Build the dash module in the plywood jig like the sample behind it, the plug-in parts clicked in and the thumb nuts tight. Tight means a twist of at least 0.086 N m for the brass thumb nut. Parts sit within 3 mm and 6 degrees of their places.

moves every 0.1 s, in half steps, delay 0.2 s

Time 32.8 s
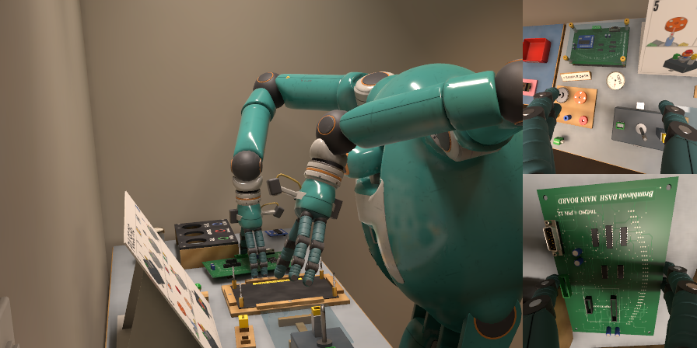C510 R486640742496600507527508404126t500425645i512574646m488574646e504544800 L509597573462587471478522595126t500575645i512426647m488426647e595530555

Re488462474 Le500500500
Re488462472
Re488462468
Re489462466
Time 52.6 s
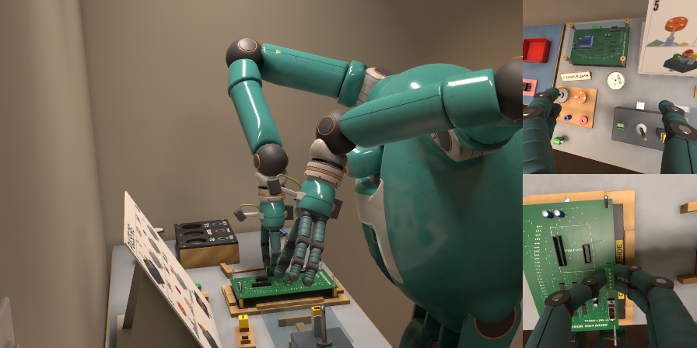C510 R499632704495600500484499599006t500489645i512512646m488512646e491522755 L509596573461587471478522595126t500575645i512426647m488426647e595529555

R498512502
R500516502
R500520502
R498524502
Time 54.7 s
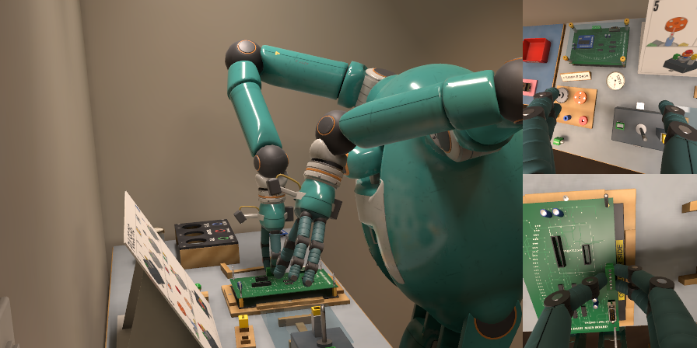C510 R499633704495600500484499599005t500489644i512512646m488512646e491523756 L508596573461587471478522595126t500575645i512426647m488426647e595530555

hold
R498500502
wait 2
R498504502t500518491i500486494m500486494
R498506502t500500499i500499500m500499500
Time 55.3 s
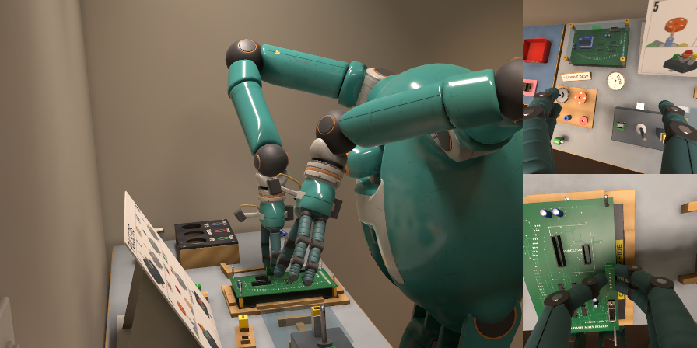C510 R499632704495600500484499599005t500489644i512512646m488512646e491522756 L509596573461587471478522595126t500575645i512426647m488426647e595529555

Rt500498500i500501500m500501500
Rt500498500i500503500m500503500
R500492500t500498500i500504500m500504500
R500478500e508480503
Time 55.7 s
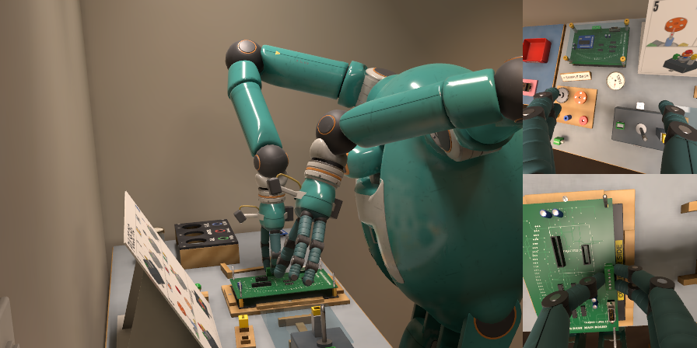C510 R499633704494600500484499599010t500486645i512513646m488513646e491523756 L509596573461587470478522595126t500575645i512426647m488426647e595529555

R501460508m500502500e514464516
R501450518t500498500e520460531
R502458529t500497500i500501500m500501500e518468541 Le500500500
R502472531i500502500e517478539
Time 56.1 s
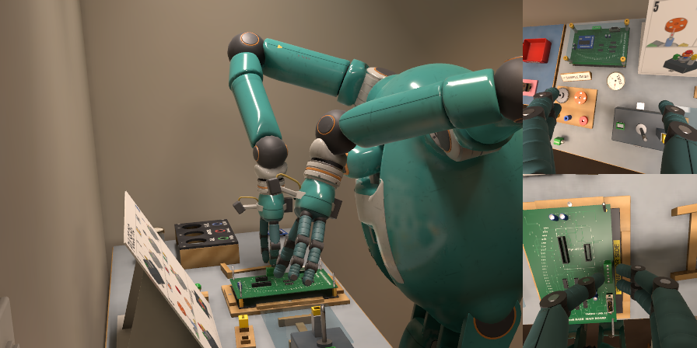C510 R499625706494600500484499599015t500484645i512516646m488516646e493516759 L509597573462587471478522595126t500575645i512426647m488426647e595529555

R501490522m500502500e507492523 Le500508498
hold
Rt500499501m500501501
hold
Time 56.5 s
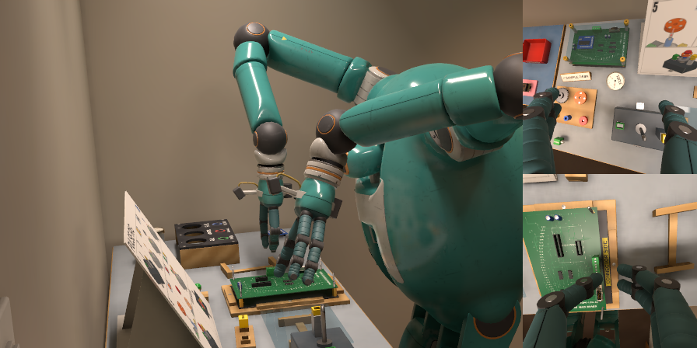C510 R500622710495600500484499599019t500482645i512518646m488518646e496513765 L509597573462588471478522595126t500575645i512426647m488426647e595529555

hold
R500502500t500492503i500508503m500508503
Rt500475505i500526505m500526505
Rt500458503i500542503m500540502
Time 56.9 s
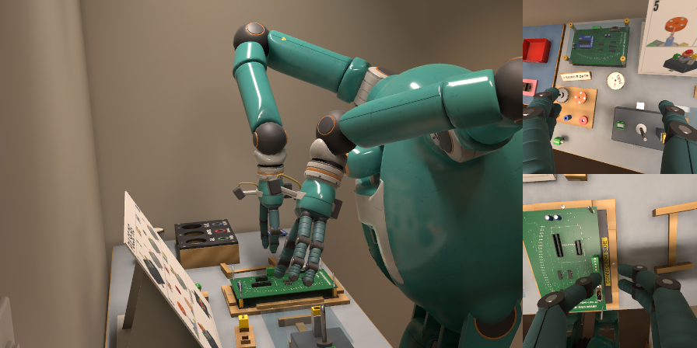C510 R499621710494600500484499599022t500480646i512519647m488519647e496513765 L509596573461587471478522595126t500575645i512426647m488426647e595529555

Rt500453498i500544499m500547498
Rt500466495i500535495m500535495
Rt500481495
hold
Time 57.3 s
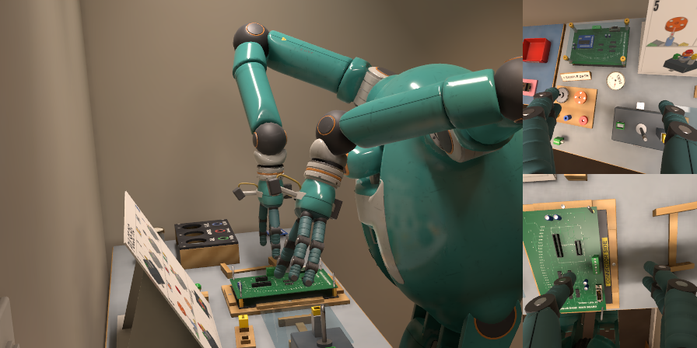C510 R499622710494600500484499599116t500432648i512565650m488566649e496513765 L509596573461587471478522595126t500575645i512426647m488426647e595529555

hold
hold
hold
Re495526522
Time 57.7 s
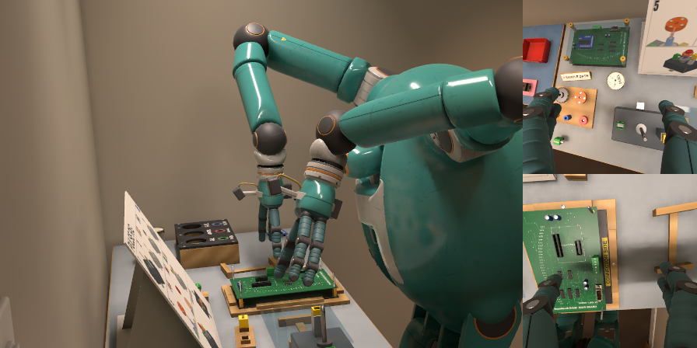C510 R499622710494600500484499599126t500425646i512574647m488573647e496513765 L509596573461587471478522595126t500575645i512426647m488426647e595529555

Re488552543 Le500500500
Re487564547
Re490568543
R500498498500498500500e494566540 Le500500500
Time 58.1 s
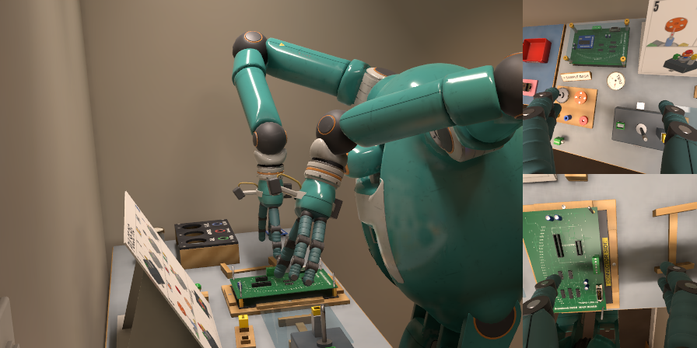C510 R499622710495600500484499599126t500425645i512574647m488573647e494522771 L509597573462587471478522595126t500575645i512426647m488426647e595529555

Re497568536
Re497570532 Le500508498
Re500568528
Re501572524
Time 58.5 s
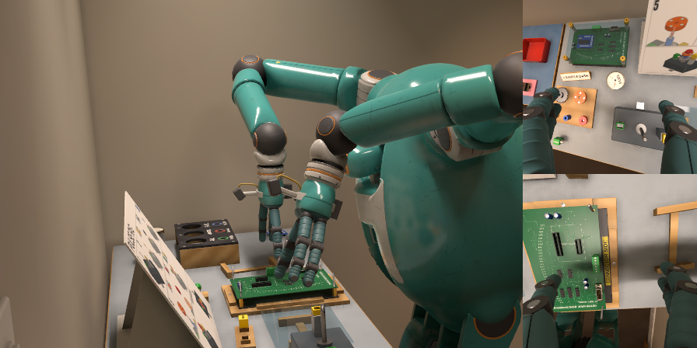C510 R499621710494600500484499599126t500425645i512574647m488573647e493537779 L508596573461587470478522595126t500575645i512426647m488426647e595528555

Re503570521
Re506572517 Le500498502
Re508574513
Re511574510
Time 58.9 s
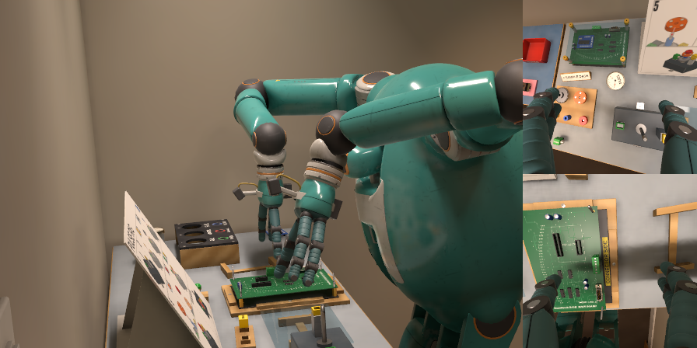C510 R499621710495600500484499599126t500425645i512574647m488573647e494552783 L509597573461587471478522595126t500575645i512426647m488426647e595530555

Re513576506
Re516578502 Le500506498
R502500502t500503500i500497500m500498500e518576499
R502502514500508500500t500511500i500489500m500489500e516540512
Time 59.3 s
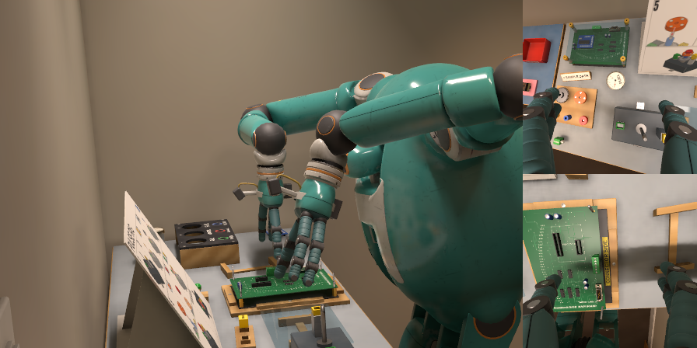C510 R499621710494600500484499599126t500425645i512574647m488573647e497568784 L509596573461587471478522595126t500575645i512426647m488426647e595529555

R501502533498520500500t500512500i500488500m500488500e517504535 Le500496502
R499500561498542500500t500511500i500489500m500489500
R502502585498566498500t500508500i500489500m500490500
R499502593497580495500t500506500i500489500m500489500
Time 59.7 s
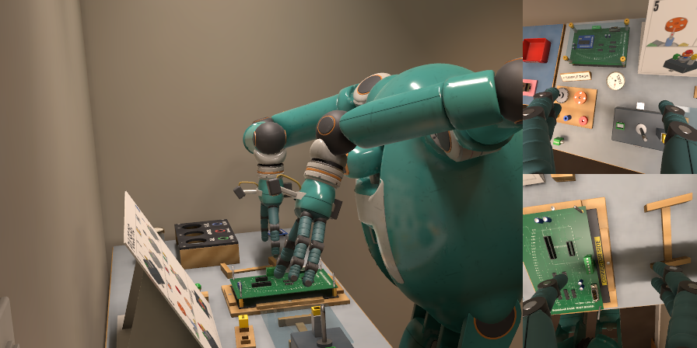C510 R500622717495600500500500600108t500437646i512562647m488561647e501572792 L509597573462588471478522595126t500575645i512426647m488426647e595529555

R495502590499584494500t500505500i500489500m500489500
R492502582501586496500t500506500i500489500m500490500
R495502576501586496500t500507500i500489496m500489497
R498502574501586496500t500508500i500489492m500489493e563470557
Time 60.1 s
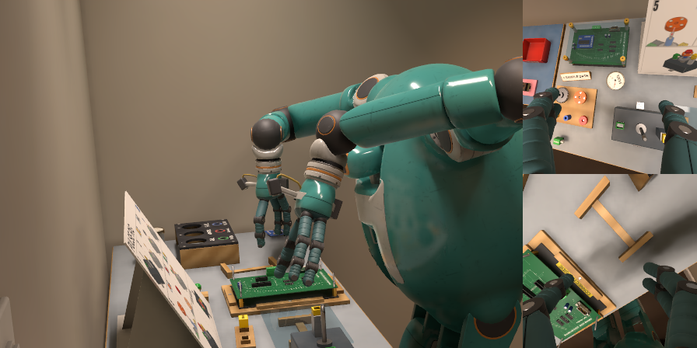C510 R499622736498600500558501582088t500444646i512549647m488550647e515567810 L509596573461587471478522595126t500575645i512426647m488426647e595529555

R500500575500586498500t500508500i500488486m500488488
R502500571500586498500t500509497i500489487m500488486
R505502567502586498500t500509494i500489491m500490490
R505502565502586500500t500509490i500490496m500490494
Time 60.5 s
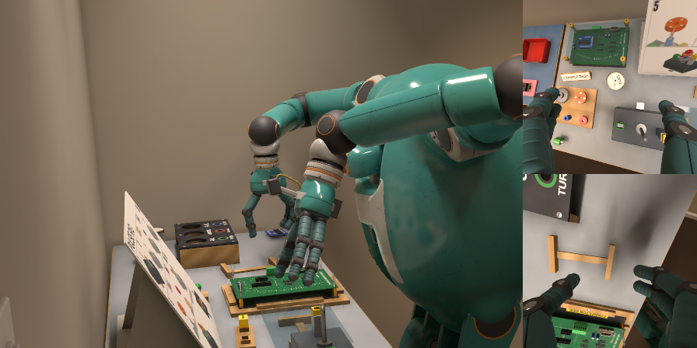C510 R499622754500600500597500523060t500455645i512532633m488532634e529559821 L509596573461587471478522595126t500575645i512426647m488426647e595528555

R507500564502586500500t500510487i500490499m500491498
R507500564500586500500t500511489i500494500m500494500
R505502563500586500500t500509493i500495500m500495500
R501502563502586502500t500507497m500497500
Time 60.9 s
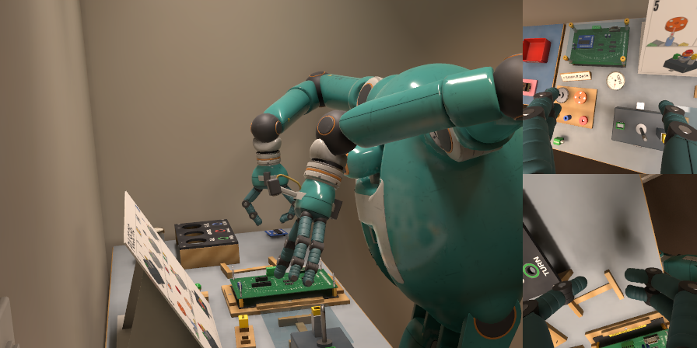C510 R501623766500600500595500468040t500467632i512523631m488524631e541545826 L509596573461587471478522595126t500575645i512426647m488426647e595528555

R501500563503586507500t500505500
R501500565505586511500t500505500
R503500565504586513500t500505500
R503502565502586512500t500507497i500496498m500496498
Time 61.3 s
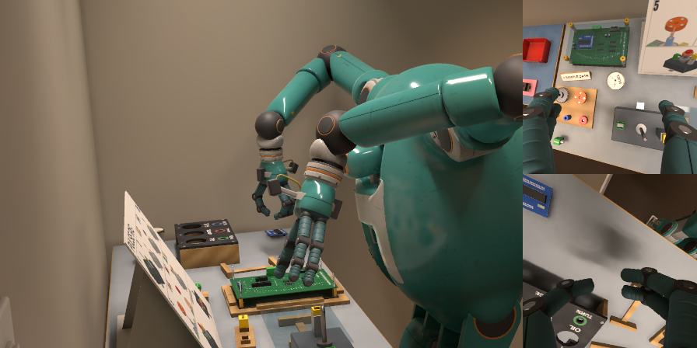C510 R501623782495600503550505413029t500475630i512520631m488521631e549528825 L509596573461587471478522595126t500575645i512426647m488426647e595528555

R503502565500586514500t500501500i500500499m500499500
R502502569500586514500t500501500i500501500
R502500571498586512500e518466484
R500500573497586508500
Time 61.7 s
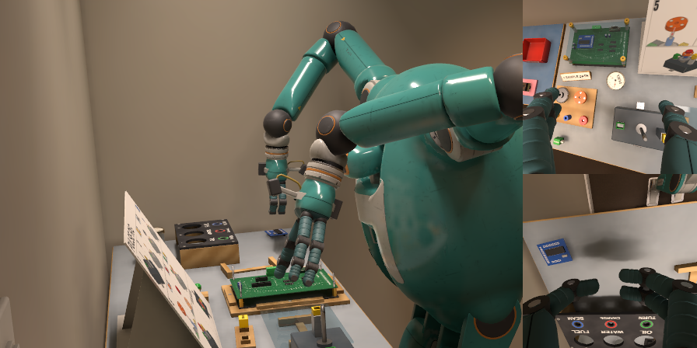C510 R502623796488599508488507401025t500478629i512520630m488519630e553514820 L509596573461587470478522595126t500575645i512426647m488426647e595528555

R500502575493586505500m500501500
R501510581490586501500
R502522583487586494500
R502544571483580490500
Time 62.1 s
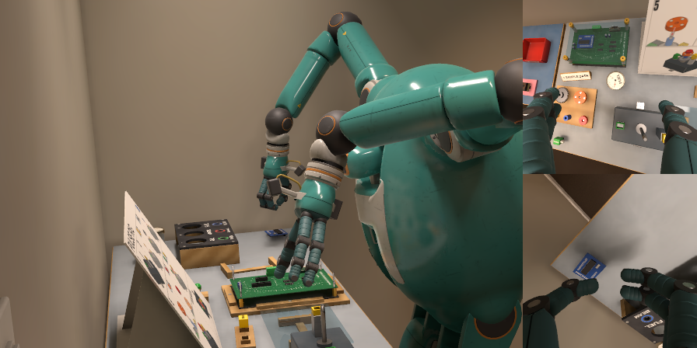C510 R502625813492599508431500428025t500478629i512520630m488520631e555511819 L509596573461587471478522595126t500575645i512426647m488426647e595530555

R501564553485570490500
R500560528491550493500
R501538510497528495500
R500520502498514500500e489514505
